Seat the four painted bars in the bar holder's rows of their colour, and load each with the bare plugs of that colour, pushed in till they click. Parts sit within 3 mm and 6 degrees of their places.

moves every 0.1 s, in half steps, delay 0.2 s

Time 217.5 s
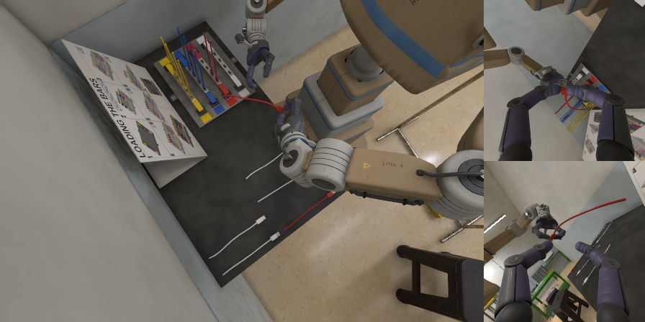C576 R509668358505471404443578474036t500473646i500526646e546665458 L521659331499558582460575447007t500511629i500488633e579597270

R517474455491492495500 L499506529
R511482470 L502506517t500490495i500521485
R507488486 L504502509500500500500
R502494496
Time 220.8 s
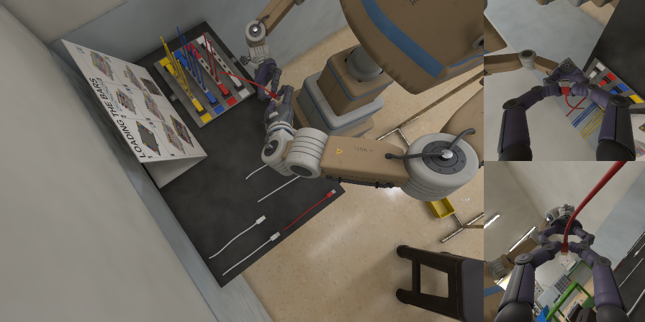C576 R514660343509450414453574452007t500489645i500512646e540663441 L518659340505551586454578457019t500518630i500483631e572600276

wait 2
R503498504
R503500508 L502494496
R501504516 L503492490
R495510531505504503500 L506488476496498498500
R489518544511508506500 L512488464494492499500
R479520552520514510500 L528498456486484497500
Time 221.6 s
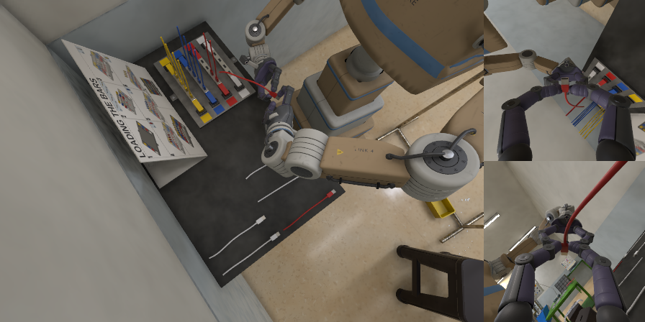C576 R514661345509450414453574452007t500489645i500512646e540663442 L518659339505551586454578457019t500518630i500483631e572600276

R471516552528520515500e538516565 L543514452479476493500
R463516558537528519500e548514572 L555524447473468491500
R460516560541532521500 L560530445472464490500e581488448
R456518563541532521500 L563530445470464489500
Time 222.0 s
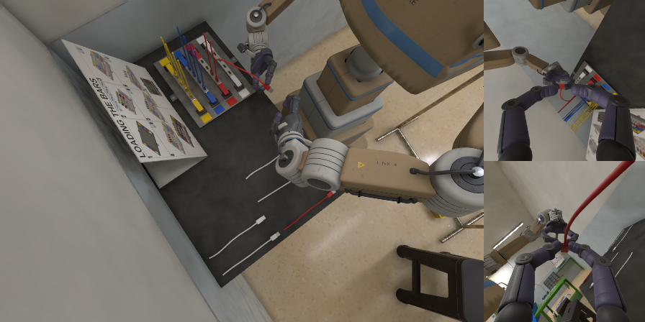C576 R509666355501466406442577472007t500489645i500512646e549667457 L524661328495561579464573442019t500518630i500483631e586597265

R456520563542530519500 L563532445468462488500
R456520563544532520500 L563534440467462490500
R459518557541532521500 L562534442467462490500
R458518559543532522500 L564536441468462488500
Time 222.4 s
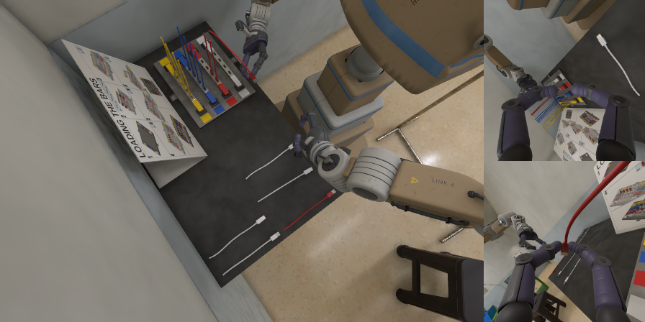C576 R500670367485492401430571505007t500489645i500512646e556667467 L535667317482575563486561422019t500518630i500483631e599595258

R458518559543532522500 L561534444468462488500
R456520558541532521500 L560534445467462490500
R456520558543532522500 L561536444465462489500
R459520557544532520500e516500499 L561536444466462487500e508498497
